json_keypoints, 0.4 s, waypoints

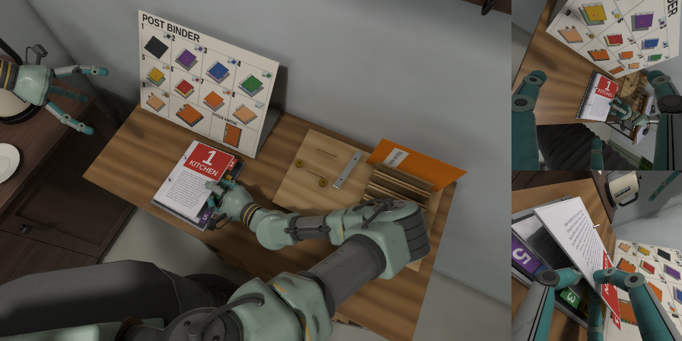R 420 -185 56, 68 64 -34, 70 -44 57, 11, tips 0 -19 147, 3 1 140, -18 7 147. L 618 64 234, 2 -71 -71, 42 -64 65, 142, tips 0 82 147, 71 -41 147, -71 -41 147. Base. Camera 99 -289 866, 40 -3 -92, -14 -99 -3
{"right": {"points": [337.5, -262.1, 97.7, 408.7, -178.1, 47.6, 430.4, -191.7, 65.2], "thumb": [0.0, -18.6, 146.9], "index": [2.6, 1.3, 140.1], "middle": [-18.1, 6.6, 147.2]}, "left": {"points": [615.7, 149.0, 319.2, 652.4, 12.7, 286.9, 584.6, 115.8, 181.7], "thumb": [0.0, 82.0, 146.6], "index": [71.1, -41.1, 146.5], "middle": [-71.1, -41.0, 146.5]}, "base": [0.0, 0.0, 0.000]}

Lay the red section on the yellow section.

{"right": {"points": [337.5, -262.2, 97.9, 409.7, -178.9, 48.6, 429.2, -191.1, 64.4], "thumb": [0.0, -17.6, 146.9], "index": [1.6, 1.3, 140.1], "middle": [-17.0, 6.6, 147.2]}, "left": {"points": [615.7, 148.9, 319.3, 652.4, 12.6, 286.8, 584.5, 115.8, 181.8]}, "base": [0.1, 0.1, 0.000]}
